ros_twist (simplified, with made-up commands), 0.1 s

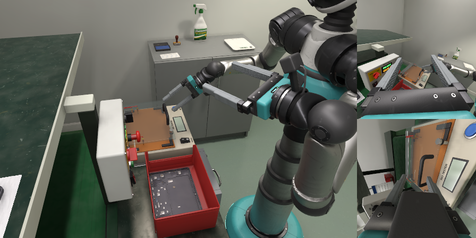R 394 -297 165, 82 5 -58, -58 1 -82, 56. L 346 105 488, 45 -89 -7, -85 -45 27, 80. Camera 540 563 745, -16 -78 -60, -98 21 0

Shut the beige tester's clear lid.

right_twist: {linear: {x: 0.006, y: -0.093, z: 0.153}, angular: {x: -0.06, y: 0.54, z: 0.00}}
right_gripper: {position: 0.056}
left_twist: {linear: {x: 0.000, y: 0.000, z: 0.000}, angular: {x: 0.00, y: 0.00, z: 0.00}}
left_gripper: {position: 0.080}
